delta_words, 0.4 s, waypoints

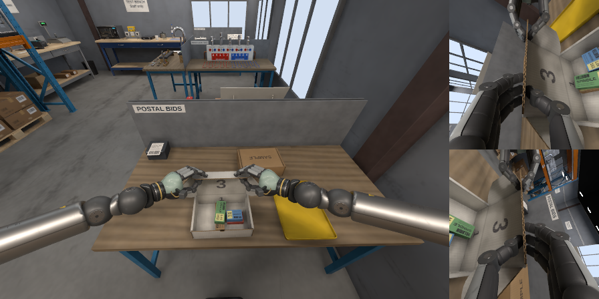R 64 482 393, -79 28 54, -1 -90 44, 0, tips 0 -8 144, 23 8 147, 0 7 146, -23 6 147. L -92 482 387, 75 28 60, 2 90 -45, 0, tips 0 8 144, 23 -8 146, 0 -7 146, -23 -6 146. Base. Camera 743, 0 66 75, 100 0 0

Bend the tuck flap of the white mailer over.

R down 23 away 13 tipaway 24 tipleft 1t500518490i500487494m500490495r500490496 L left 1 down 23 away 12 tipaway 24 tipleft 1t500481489i500513495m500511495r500509496 B500500500
